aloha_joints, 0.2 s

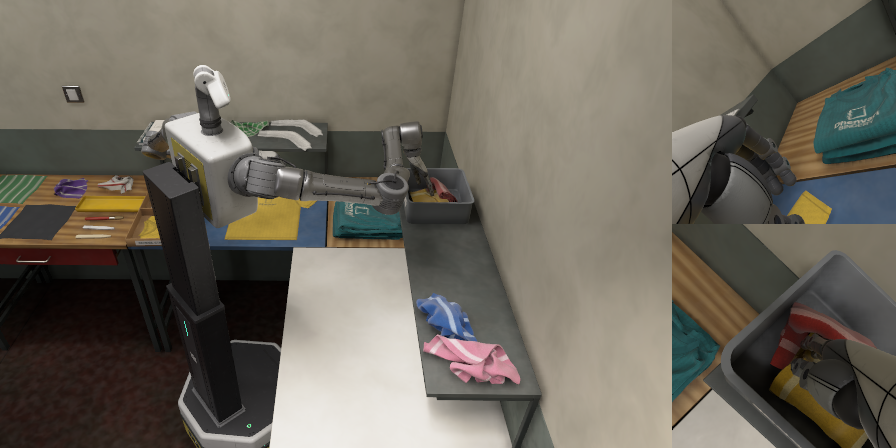R joints 63 49 -53 90 68 -96 81, 700 -247 399, -39 25 -88, 74 -48 -47, 39, tips 30 105 101, 29 155 104, 5 164 113, -19 155 107. L joints -8 61 -33 130 -1 -47 59, 482 324 258, 25 -4 -97, -95 16 -25, 28, tips 15 -29 134, 25 -73 136, 6 -73 135, -11 -73 131. Torso joints 944. Base. Camera -578 -1371 1485, 51 61 -61, 77 -64 0
[-0.132, 1.065, -0.574, 2.274, -0.019, -0.814, 1.028, 0.27, 0.015, -0.029, 0.134, 0.025, -0.073, 0.136, 0.006, -0.073, 0.135, -0.011, -0.073, 0.131, 1.104, 0.851, -0.931, 1.563, 1.194, -1.671, 1.414, 0.37, 0.030, 0.105, 0.101, 0.029, 0.155, 0.104, 0.005, 0.164, 0.113, -0.019, 0.155, 0.107, 0.944, 0.000, 0.000, 0.000]

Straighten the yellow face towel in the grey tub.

[-0.131, 1.064, -0.574, 2.274, -0.019, -0.816, 1.028, 0.27, 0.015, -0.029, 0.134, 0.025, -0.073, 0.135, 0.006, -0.073, 0.135, -0.011, -0.072, 0.131, 1.102, 0.846, -0.933, 1.541, 1.180, -1.658, 1.423, 0.36, 0.030, 0.104, 0.101, 0.029, 0.155, 0.104, 0.006, 0.161, 0.116, -0.019, 0.155, 0.107, 0.944, 0.000, 0.000, 0.000]
